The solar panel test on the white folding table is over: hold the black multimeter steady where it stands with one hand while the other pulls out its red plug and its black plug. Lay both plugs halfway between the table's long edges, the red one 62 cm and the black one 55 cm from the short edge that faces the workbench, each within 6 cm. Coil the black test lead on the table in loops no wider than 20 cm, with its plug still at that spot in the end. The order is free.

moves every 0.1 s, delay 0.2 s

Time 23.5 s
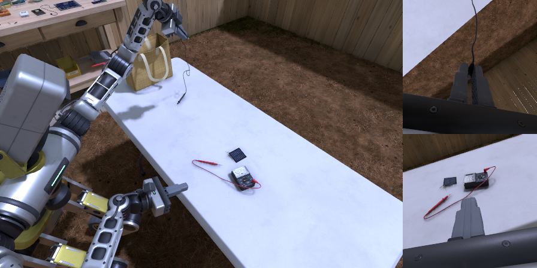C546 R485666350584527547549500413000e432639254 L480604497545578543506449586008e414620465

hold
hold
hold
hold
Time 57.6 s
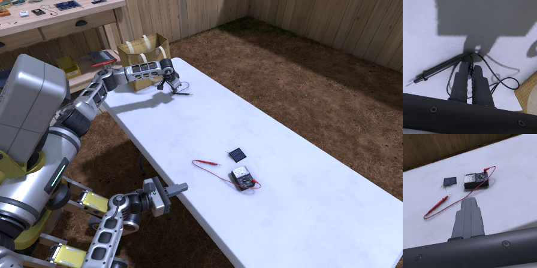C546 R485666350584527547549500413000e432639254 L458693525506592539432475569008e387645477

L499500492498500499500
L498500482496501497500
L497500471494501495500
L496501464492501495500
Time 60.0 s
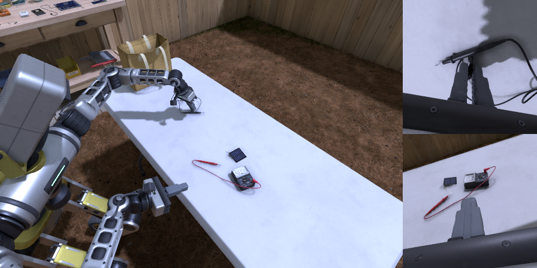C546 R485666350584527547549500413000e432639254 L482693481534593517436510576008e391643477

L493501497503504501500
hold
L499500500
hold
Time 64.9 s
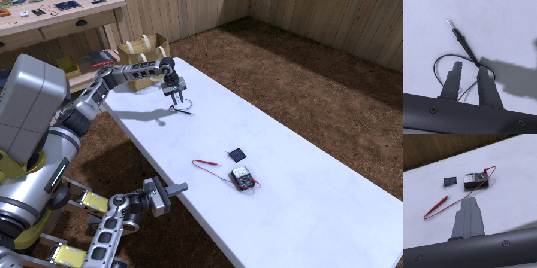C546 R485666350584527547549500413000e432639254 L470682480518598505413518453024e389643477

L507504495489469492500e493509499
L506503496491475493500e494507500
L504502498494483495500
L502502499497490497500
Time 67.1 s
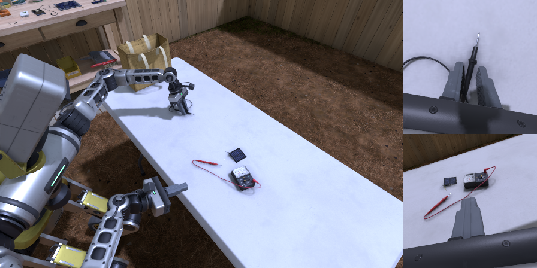C546 R485666350584527547549500413000e432638254 L476697479527596488460500409007e389644477

hold
hold
hold
hold
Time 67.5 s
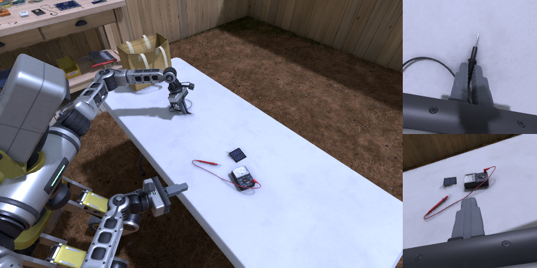C546 R485666350584527547549500413000e432638254 L476697479527595488460500409007e389645477

L503502499500496501500
L507502499500491501500
L512502499500486500500
L513502499500483500500
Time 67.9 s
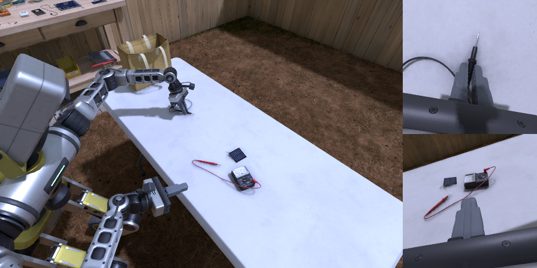C546 R485666350584527547549500413000e432638254 L477697479527596490466500406007e390644477

L514501499500482500500
L515501500500482499500
L513502502500482499500
L512501503500482499500
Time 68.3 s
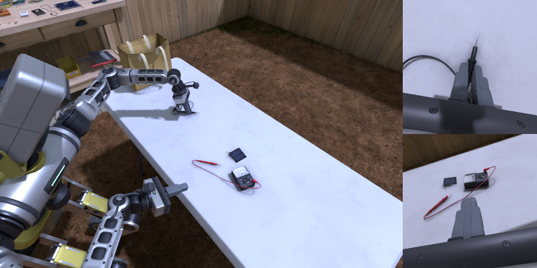C546 R485666350584527547549500413000e432638254 L483697479529596497492500400007e395641476

L511501503500482500500
L512502504500482500500
L510501505500482500500
L509502506500482500500
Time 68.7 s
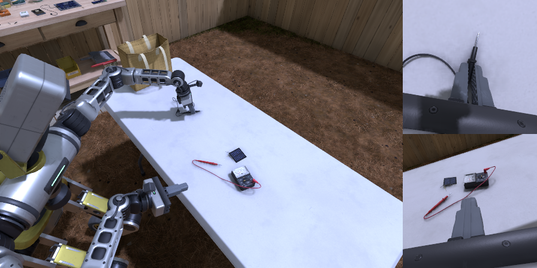C546 R485666350584527547549500413000e432638254 L488697480528596506522500403007e400639475

L509502507500482500500
L509502508501482500500
L508501508501482500500
L507501509500482500500
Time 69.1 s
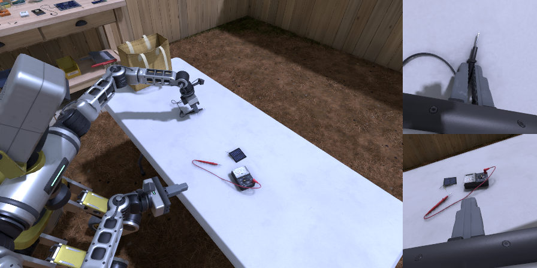C546 R485666350584527547549500413000e432638254 L492697483525596514548500412007e405637473

L507501509500482499500
L506502509501482499500
L506502509500482500500
L505502510500482500500e514493492
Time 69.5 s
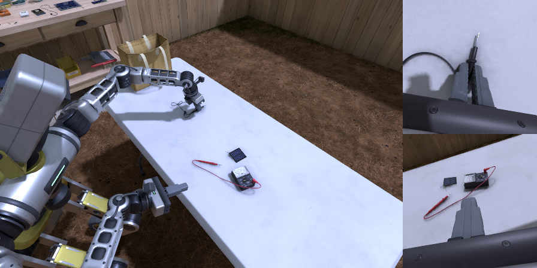C546 R485666350584527547549500413000e432638254 L494697487521596521570500429007e410636471

L504502509500485500500e512493493
L504502508500490500500e508499495
L502503504500495500500
hold
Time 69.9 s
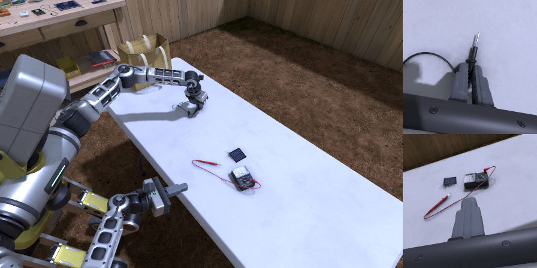C546 R485666350584527547549500413000e432638254 L496697490516596524583500444007e416634468

hold
hold
L500502501500500500515
hold
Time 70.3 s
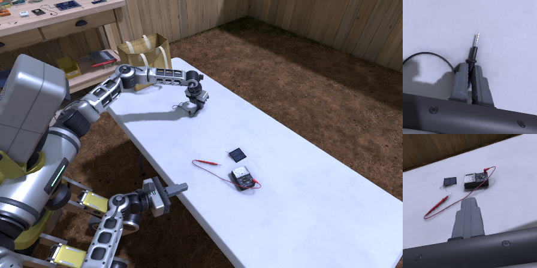C546 R485666350584527547549500413000e432638254 L496697490516596524583500444011e416634468

hold
hold
L499500501
L499493501
L499482499500501500500
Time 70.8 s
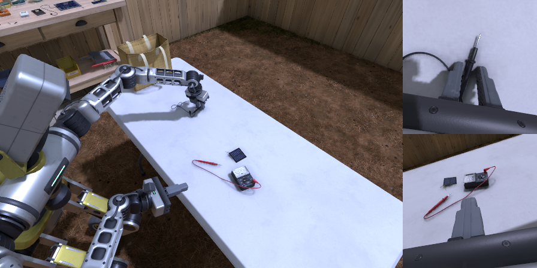C546 R485666350584527547549500413000e432638254 L496697490516596524583500445022e416634468

L500470495500502500500
R502501501 L503466490501504500500
R508503504 L508468480502509500500
R516506509 L514474469502515499500
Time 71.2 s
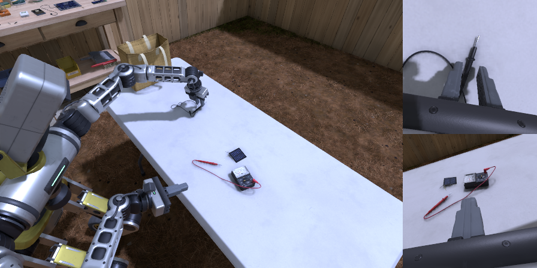C546 R485666350584527547549500413000e432638254 L496688489517596524582500443022e415632468

R523509513 L518481461502520499500
R528511516 L521485455503523499500
R530512517499500501500 L523486450503525498500e514487489
R531511517 L524487448503526498500e515487487
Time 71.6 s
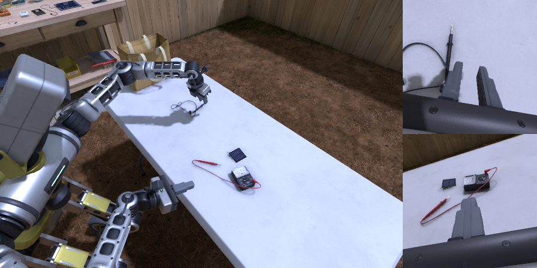C546 R495670356584527547549500413000e435641260 L503676472525594522562502422022e418628466

R531511516 L524487447503526498500
R531512516 L524490446503526498500
R530512517 L525491446502526496500
R530512517 L524493446500525496500
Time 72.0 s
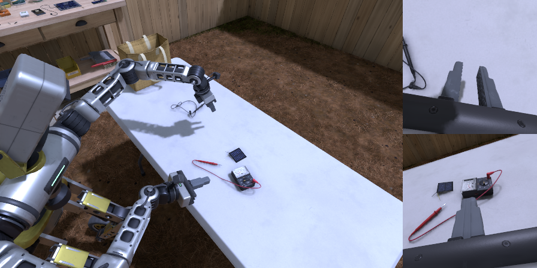C546 R507674362584528547549500413000e439644271 L513671452534593516532504405022e425623459

R530511516500500501500 L523495447499523496500
R530511516 L522497449499522495500
R530511516 L521499451498521494500
R528511516499500500500 L520501452497520495500
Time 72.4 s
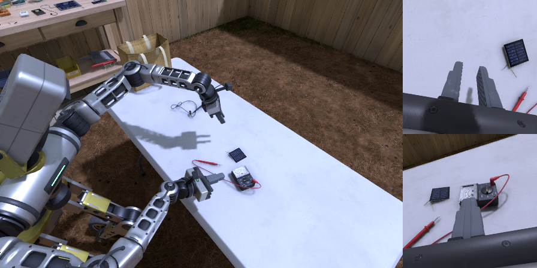C546 R520679369584529547549500413000e442647283 L523669428543590502496504400022e433623452

R526511515 L519503454497518495500e516503481
R524511513 L518504455496517494500
R521511511 L517505456496517494500
R515512508 L517506457496517495500
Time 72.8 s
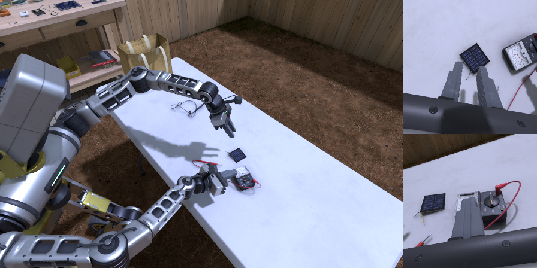C546 R533684376584529547549500413000e442651298 L532669408548587486468502405022e440625443

R507512504 L517505457495517495500
R501513500 L517505457495517494500
R498516499 L516505458495516494500
R497521499 L515506462496514495500
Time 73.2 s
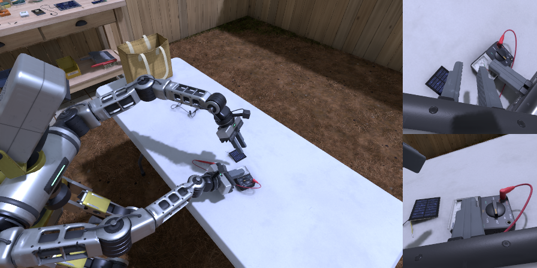C546 R538688379584528547549499413000e441654306 L540672386549580465442500419022e447631433

R497525498 L512505472497511497500
R498528498 L509505482498507498500
R498529498 L505504492499503499500
hold
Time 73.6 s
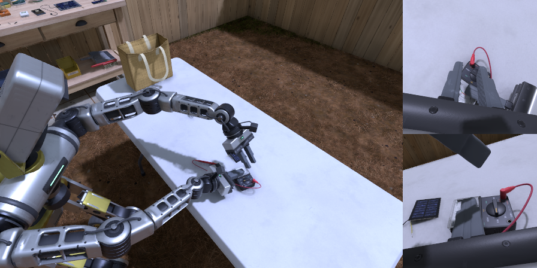C546 R537688379585524547549499413000e440658305 L544673374546576454430500429022e452636422

hold
L503502501
hold
hold
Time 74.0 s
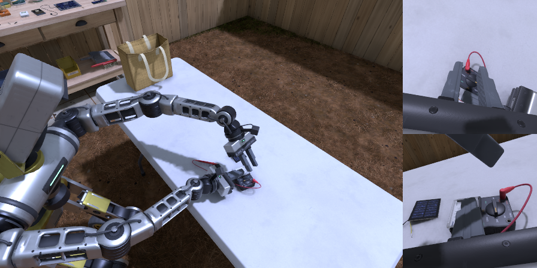C546 R537688379585523547549499413000e440659305 L544673373546575453429500430022e452636422

hold
hold
R498529499497500508500
hold
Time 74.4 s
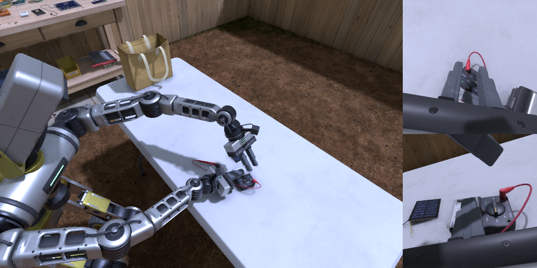C546 R538688379585522547549499413000e440659305 L545673373546575453429500430022e452636421

hold
hold
hold
hold
hold
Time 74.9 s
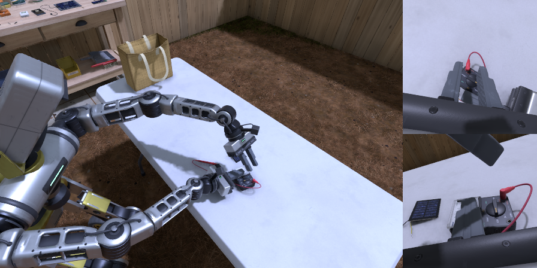C546 R538688379585523547549499413000e440658306 L545673373546575453429500430022e452636421

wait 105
R497530498 L504511498
R497532498 L506519496501498501500
R498533498 L508525494501497501500
R498534498 L509527493501497501500
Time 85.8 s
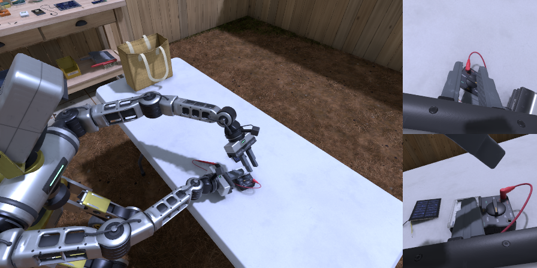C546 R537688379585523547549499413000e440659305 L545676372546576454429500429022e452637420

R498535498 L509529493501497502500
R497536498 L509526494
L507522496500499501500
R498537498 L505517498
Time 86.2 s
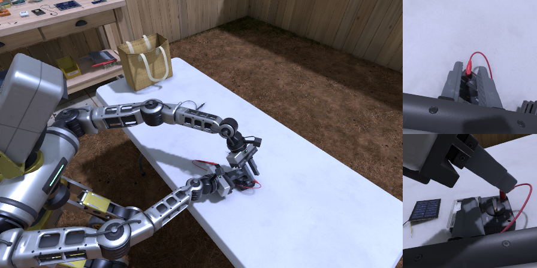C546 R537688379585522547549499413000e440660305 L548687369547577457432500427022e454642413

R503504501500500501510 L502500501
R502504501499500501505
L501498502
hold
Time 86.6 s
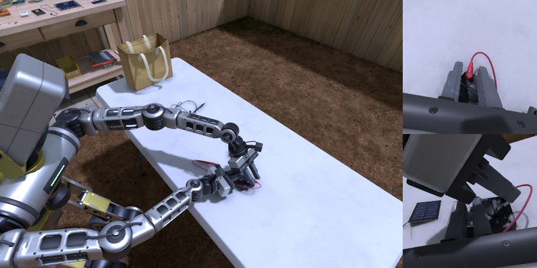C546 R538687379586520548549500413006e439661305 L549688369547577457433500426022e454643413

hold
hold
hold
hold
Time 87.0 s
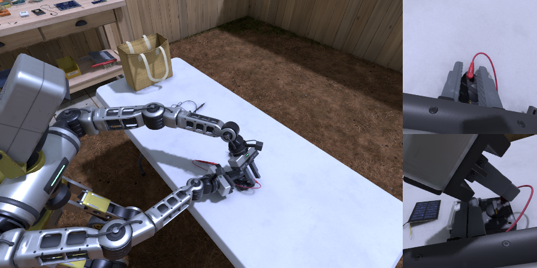C546 R538687379585521547549499413000e440659305 L549687369547577457432500426022e454643412

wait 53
R500510499499500503500 L501502500500500500478
R499514499499500504500 L501504500
R498520498498500505500 L501506499
R498526498497500507500 L502508500
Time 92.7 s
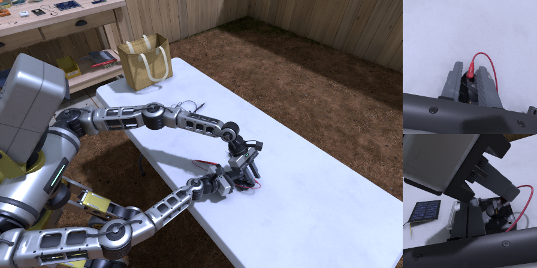C546 R538688379585522547549499413000e440659306 L549688369547577457432500426008e454643412

R498530498497500508500 L502510499
R498534498497500508500 L503511499
R498535498
hold
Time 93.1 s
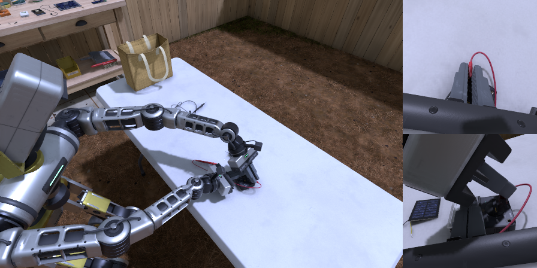C546 R538688379585525547549499413000e440657307 L549688369548577457433501426008e454644411

hold
hold
hold
hold
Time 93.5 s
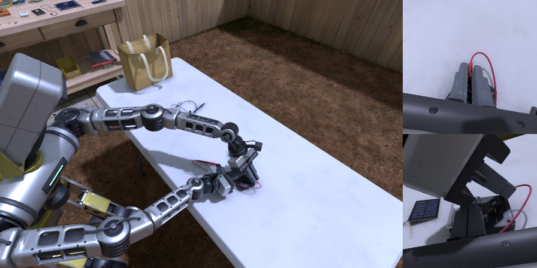C546 R538688379585524547549499413000e440658307 L549688369548576457432500426008e454644411

hold
hold
hold
hold
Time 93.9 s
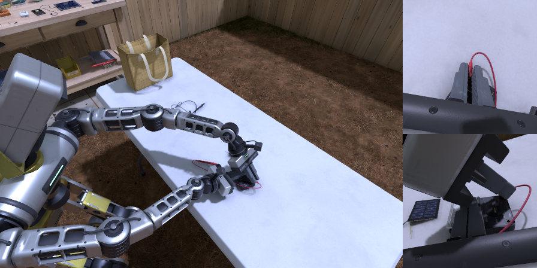C546 R538688379585524547549499413000e440658306 L549688368547576456432500426008e454644411

hold
hold
hold
hold
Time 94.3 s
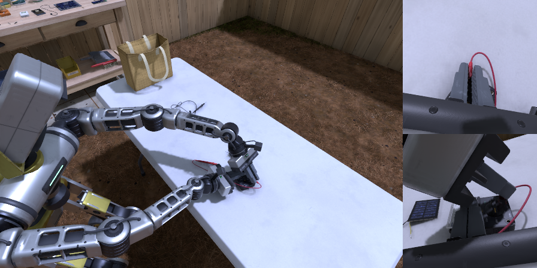C546 R538688379585524547549499413000e440658307 L549688368548577457433501426008e454644411

hold
hold
hold
hold
hold
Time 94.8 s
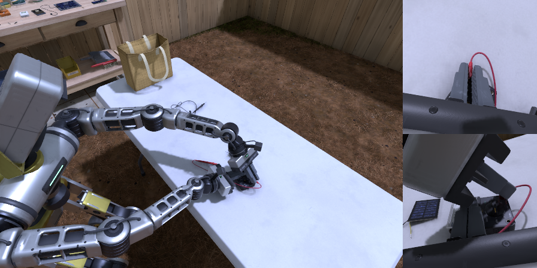C546 R538688379585524547549499413000e440658307 L549688368548577457433501426008e454644411

hold
hold
hold
hold
hold
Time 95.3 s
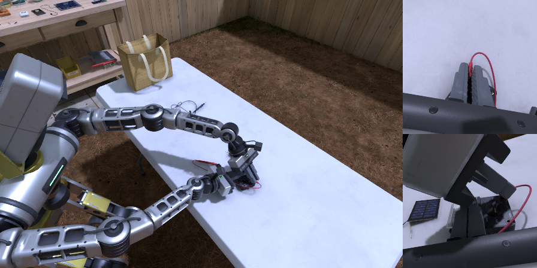C546 R538688379585524547549499413000e440658307 L549688368548577457433501426008e454644411

hold
hold
hold
hold
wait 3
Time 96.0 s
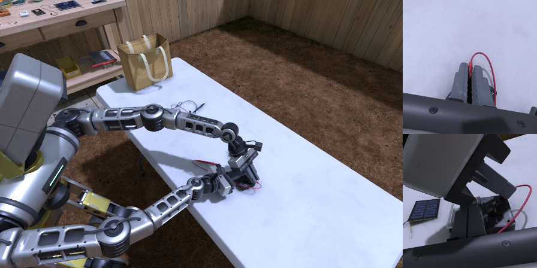C546 R538688379585524547549499413000e440658306 L549688368548576457432500426008e454644411

hold
hold
hold
hold
hold
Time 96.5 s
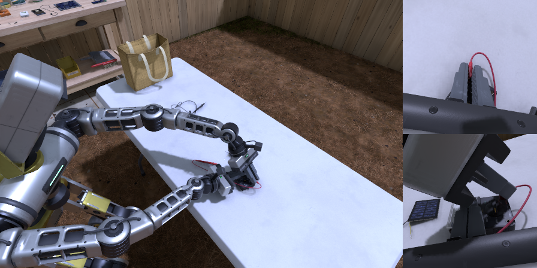C546 R538688379585524547549499413000e440658307 L549688368548576457433501426008e454644411

hold
hold
hold
hold
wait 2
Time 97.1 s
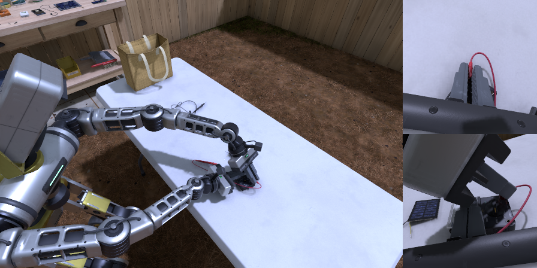C546 R538688379585524547549499413000e440658306 L549688368548576457432501426008e454644411

hold
hold
hold
hold
hold
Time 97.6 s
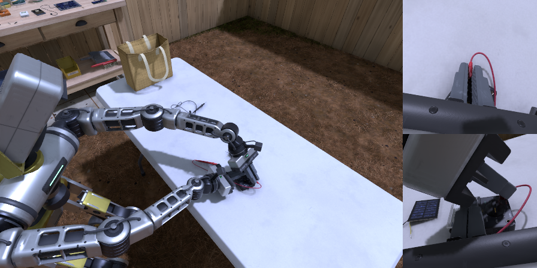C546 R538688379585524547549499413000e440658307 L549688368548577457433501426008e454644411

L502506501
L501501501
L501495501
L502489501
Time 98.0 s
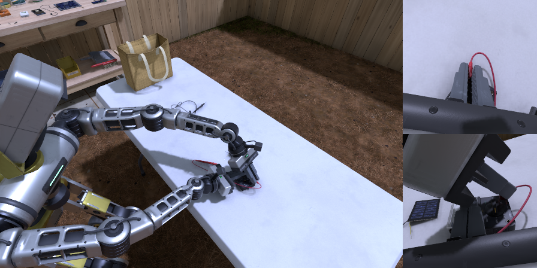C546 R538688379585524547549499413000e440658306 L549688368548577457432500426008e454644411

L502485501
L502485501
L503493501
L503496500
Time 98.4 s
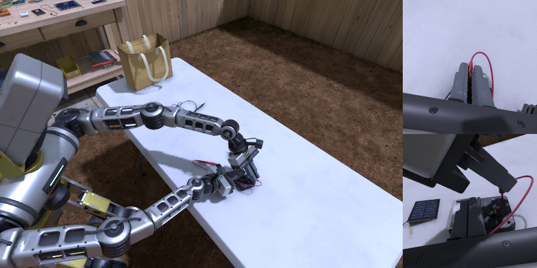C546 R538688379585524547549499413000e440658306 L548681368547577457432500426008e454640412

L503499500
hold
hold
hold
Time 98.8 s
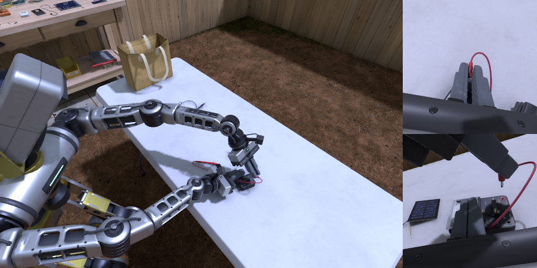C546 R538688379585524547549499413000e440658306 L548679369547577457432500426008e454639412

hold
hold
hold
hold
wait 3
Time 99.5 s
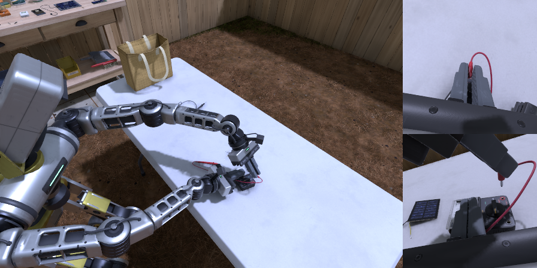C546 R538688379585524547549499413000e440658306 L548679368547577457432500426008e454639412

hold
hold
hold
hold
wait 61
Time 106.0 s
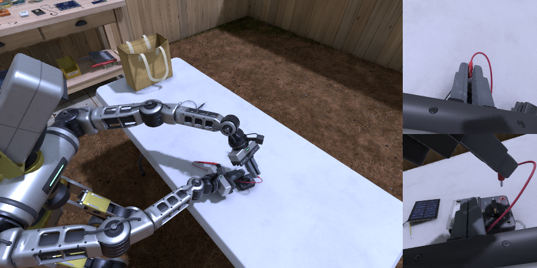C546 R538688379585524547549499413000e440658306 L548679368547577457432500426008e454639412

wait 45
R496527499 L502502501
R496519499 L502499501
R494507497 L502497502
R490496494 L500495501
R480488488 L499494501
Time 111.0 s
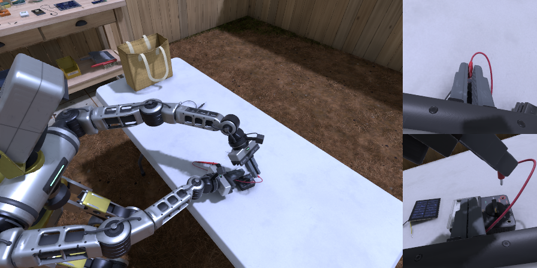C546 R537688379584528547549500413000e441655304 L549678369547577457432500426008e454638412

R469482483499500502507 L498492502
R461482478 L494488505501497500500
R457481476500500500516 L489483510502492501500
R455480476 L481476517504485502500
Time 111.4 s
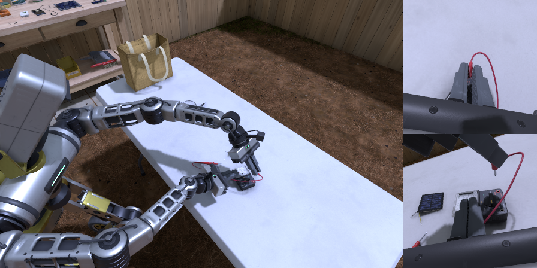C546 R527682373583531546549501413004e442646287 L548675369547577458433500426008e453635416

R455482476500500499520 L473473525505478502500
R456483476 L468474532505474503500
R456483476501500499517 L465478535504471504500
R458484477 L464483538501470505500
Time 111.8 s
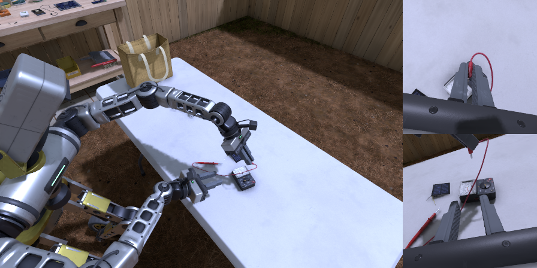C546 R508675362583531546549500413036e439640268 L538664378555580476454504411008e446622431

R461484479501500499507 L464488541499470505500
R469488484 L465494543496470505500e479485523
R479491488501500499500 L466498543495470505500
R489495494 L467502545493470505500
